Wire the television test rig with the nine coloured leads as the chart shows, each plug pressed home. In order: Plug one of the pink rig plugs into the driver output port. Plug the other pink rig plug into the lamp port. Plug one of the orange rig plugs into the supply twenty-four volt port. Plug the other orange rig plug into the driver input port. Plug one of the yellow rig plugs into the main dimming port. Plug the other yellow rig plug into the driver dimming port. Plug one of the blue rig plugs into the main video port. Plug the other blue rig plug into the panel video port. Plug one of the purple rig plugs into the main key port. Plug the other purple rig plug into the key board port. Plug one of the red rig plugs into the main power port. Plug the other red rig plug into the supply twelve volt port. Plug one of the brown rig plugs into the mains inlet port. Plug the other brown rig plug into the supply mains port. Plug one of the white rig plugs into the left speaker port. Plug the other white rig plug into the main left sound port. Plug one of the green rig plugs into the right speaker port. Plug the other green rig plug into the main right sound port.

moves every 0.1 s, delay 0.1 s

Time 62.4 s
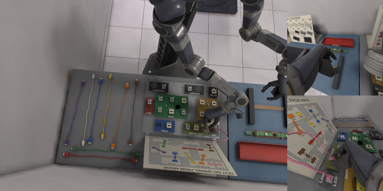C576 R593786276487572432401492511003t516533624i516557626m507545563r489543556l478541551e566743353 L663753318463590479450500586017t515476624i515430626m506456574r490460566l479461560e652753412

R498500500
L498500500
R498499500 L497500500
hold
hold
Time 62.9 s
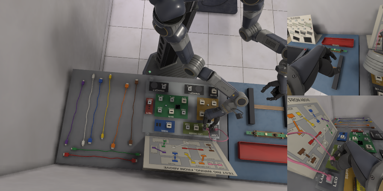C576 R593786276487572432401492511003t516533624i516557626m507545563r489543556l478541551e566743353 L663753317463590479450500586017t515476624i515430626m506456574r490460566l479461560e652754411

hold
R497502500501499500500
R495504500501497501500
R496505500
R498504500
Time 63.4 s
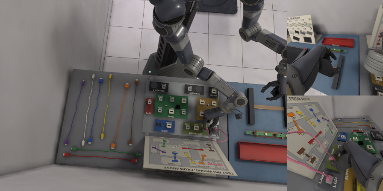C576 R592787276488573433401491509003t516533624i516557626m507545563r489543556l478541551e565744353 L663753317463590479450500586017t515476624i515430626m506456574r490460566l479461560e652754412

R501502500
R502501500
R502501501
hold
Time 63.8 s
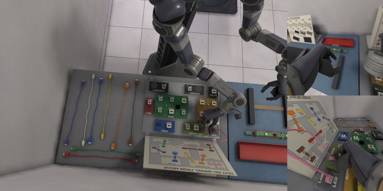C576 R593789275488573433401491508003t516533624i516557626m507545563r489543556l478541551e565743353 L663753317463590479450500586017t515476624i515430626m506456574r490460566l479461560e652754412

R497500501
R495501501t501511497i502486495
Rt500509497i501489496
R499501500
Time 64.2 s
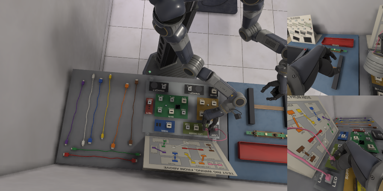C576 R592789276488573433401491508003t517533624i516557626m507545563r489543556l478541551e565744353 L663753317463590479450500586017t515476624i515430626m506456574r490460566l479461560e652754412

Rt499512497i501487496
Rt500514496i503485495
Rt500516495i503483494
Rt500517494i503481492
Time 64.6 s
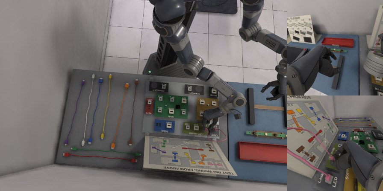C576 R593789276488573433401491508002t517534624i516557626m507545563r489543556l478541551e565744353 L663753317463590479450500586017t515476624i515430626m506456574r490460566l479461560e652754412

Rt500519493i503479491
Rt501520493i504478491
R499500501501500500500
R499499501505499500500t500514496i499484494
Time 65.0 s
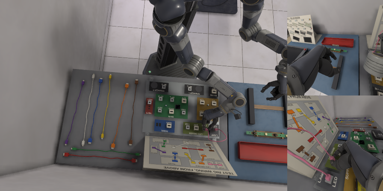C576 R593789276488573433401491508002t517534624i519557626m507545563r489543556l478541551e565744353 L663753317463590479450500586017t515476624i515430626m506456574r490460566l479461560e652754411

R499499501509499500500t501516495i500482493
R499499501512499500500t502518494i502480492
R499499501513498500500t502520493i504478491
R499499501512498500500
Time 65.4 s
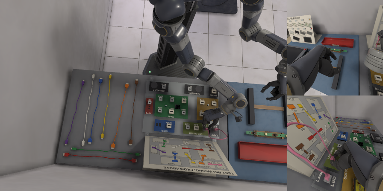C576 R593789276488580442401490506002t516534624i516557626m507545563r489543556l478541551e566742352 L663753317463590479450500586017t515476624i515430626m506456574r490460566l479461560e652754411

R499499502512498500500
R499499502508499499500
hold
R499500501
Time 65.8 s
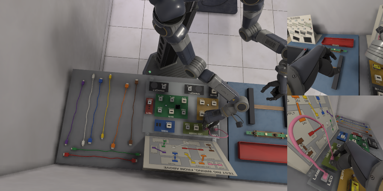C576 R593789277490589455401489501002t516534624i518557626m507545563r489543556l478541551e567741350 L663753317463590479450500586017t515476624i515430626m506456574r490460566l479461560e652754412

hold
Rt502522492i503477490
R499500501500502500500t503529487i504470484
R500501502501505500500t503530486i505469484
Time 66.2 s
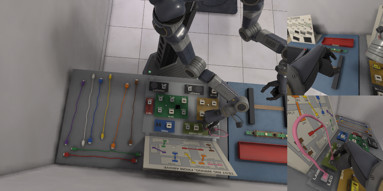C576 R593789277490589455401489501002t517534624i517557626m507545563r489543556l478541551e567741350 L663753317463590479450500586017t515476624i515430626m506456574r490460566l479461560e652754412

R500502502501506499500i506469484
R500503502500506499500
R499503502500505499500
R499504502501504499500
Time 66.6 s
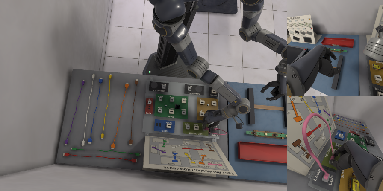C576 R593789277486589456401490510001t517534624i517557626m507545563r489543556l478541551e570737348 L663753317463590479450500586017t515476624i515430626m506456574r490460566l479461560e652754412

hold
R499504501501501500500
hold
hold
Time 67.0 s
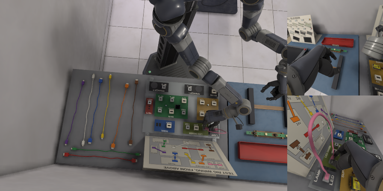C576 R593790277485589456401490513001t518535624i517557626m507545563r489543556l478541551e571735346 L662753317463590479450500586017t515476624i515430626m506456574r490460566l479461560e652754412

R499504502501499499500
R498504502501495499500
R498505502500492499500
R498506501500492499500
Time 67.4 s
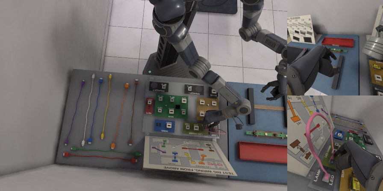C576 R593790277486589456401490511001t518535624i517557626m507545563r489543556l478541551e570737347 L663753317463590479450500586017t515476624i515430626m506456574r490460566l479461560e652754411

R498507501501493499500t500528487i506467483
R498508501501495500500
R499510501501498500500
R499511501
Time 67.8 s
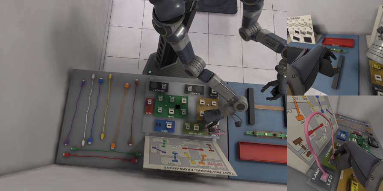C576 R592790277491588454400491501001t519536623i516558626m507545563r489543556l478541551e566742350 L662753318463590479450500586017t515476624i515430626m506456574r490460566l479461560e652753411

R499510501
Rt499527488
hold
hold
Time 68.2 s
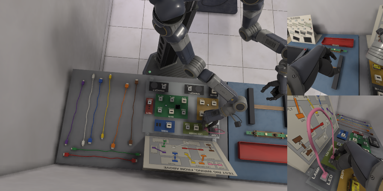C576 R593792277491588454400491501000t519536623i516558626m507545563r489543556l478541551e566742350 L663753317463590479450500586017t515476624i515430626m506456574r490460566l479461560e652753411

R499503501t498518493i504477490 L501497497500502498500t500503500i500497500
R498500501t500504499i501494499 L502494493500504495500
R498500500t500499500i499501500 L503491488500507491500e519489491
R499500500t500498500i499502500 L505488485500510488500
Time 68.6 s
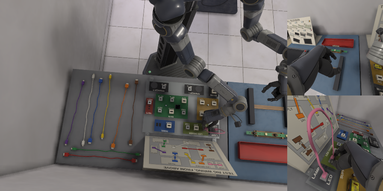C576 R593791277491589455400491501002t519535624i517558627m507545563r489543556l478541551e566742350 L663752316465592480452501588020t515478624i515428626m506456574r490460566l479461560e654752410

R499496501t500497499i499503499 L506487484500512487500t500501500
R498490501t499495500i499506499m500500501r500499501l500500501 L505487483500512487500
R498479500t498487501i499515498m500498504r500498503 L505486483500512487500
R498469500500499500500t497489501i499512499m500497505r501497505l501498505 L506486483500512487500
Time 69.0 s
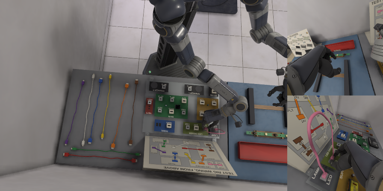C576 R593790277492589455400491501007t519531623i515562626m507545563r490543556l478541551e566742351 L667747309480597485469508595022t515479624i515427626m506456574r490460566l479461560e664745404

R498459500501495501500i500507500m500500505r500498506l501499503 L506487483500512486500
R498453500502491503500t498498500m500500506r500500504l501499506 L506487484500512486500
R498454500503489504500m499501506r500500502l501499504 L505487484500511487500
R498461499504487505500i500499500r500500502 L505487483499511487500
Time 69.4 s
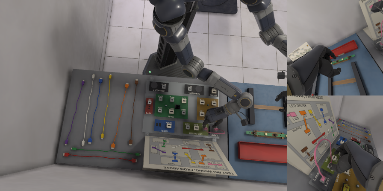C576 R593772277493590456401489493023t516521624i515574626m507544569r490540562l478540556e564743351 L671741301499599489490511599022t515479624i515427626m506456574r490460566l479461560e671737397

R498473498504485506500r500500502 L505487483499512487500
R498485497504484506500m500500501r500500502l500500501 L506488484500512486500
R498491496504483505500r500500502 L506488484500512486500
R499492496504483505500 L506487484500512487500
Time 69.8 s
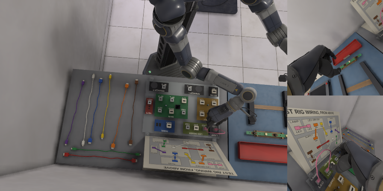C576 R592760276495592461406482470023t515521624i515574626m506544573r490540565l479539559e562744350 L675736293517598487510511599022t515479624i515427626m506456574r490460566l479461560e675729391

R499493496504484505500 L506487484500512487500
R499493496504484505500 L505488484500512487500
R498493496504483505500 L505488485500511487500
R498493496504483505500 L505489485500510487500
